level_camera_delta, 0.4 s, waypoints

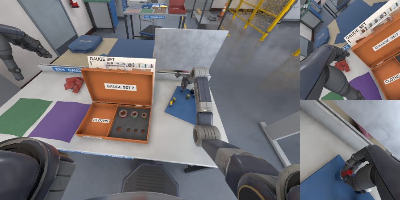R 248 545 547, 0 100 0, 10 0 99, 6, tips 14 35 124, 24 55 125, 6 56 125, -10 40 62, -21 40 56. L -367 193 293, 0 100 0, -9 0 -100, 96, tips 15 12 123, 21 -106 124, 4 -106 125, -13 -107 122, -28 -104 102. Base. Head 5 52. Camera 606, 0 79 61, 100 0 0

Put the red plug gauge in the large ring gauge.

R500498500500500500494t502514495i498492497m500495497r500501496l500501497 L500500500500500500500 B500500500
